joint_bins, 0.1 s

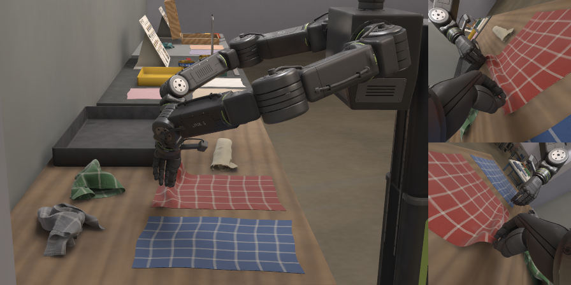R joints 74 36 -96 77 112 -47 -66, 556 -103 65, 10 0 -99, 0 100 0, 0, tips 15 37 102, 18 48 105, 3 47 105, -11 43 103, -23 45 92. L joints 76 38 -98 79 113 -45 -65, 550 110 64, 11 1 -99, -1 100 1, 0, tips 13 -39 102, 18 -47 105, 3 -45 104, -11 -42 103, -24 -44 92. Torso joints 810. Base. Camera 492 1520 570, -3 -96 -27, -100 3 1

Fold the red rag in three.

128 128 128 128 128 128 128 0 128 128 128 128 128 128 128 128 128 128 128 128 128 128 128 128 128 128 127 128 128 128 0 128 128 128 128 129 128 128 128 128 128 128 128 128 128 128 128 128 128 128
